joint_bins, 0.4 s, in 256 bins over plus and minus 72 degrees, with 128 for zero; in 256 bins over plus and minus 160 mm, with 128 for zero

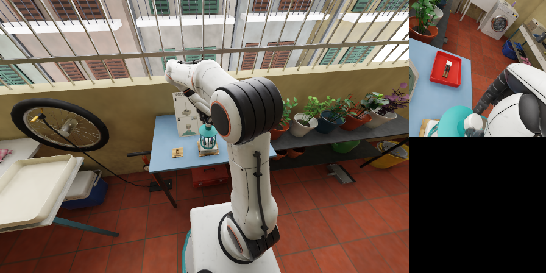R joints -18 18 90 -68 120 95, 555 42 1113, 2 -1 -100, -41 -91 0, 13, tips 21 43 176, 21 91 178, 9 64 90, -14 60 80, -31 59 72. Torso joints 551. Base. Head -9 49. Camera 19 146 1615, 65 -10 -75, -15 -99 0

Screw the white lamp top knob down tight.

144 147 101 133 177 159 0 128 128 128 128 128 128 128 128 128 128 128 128 128 128 128 128 128 128 128 128 128
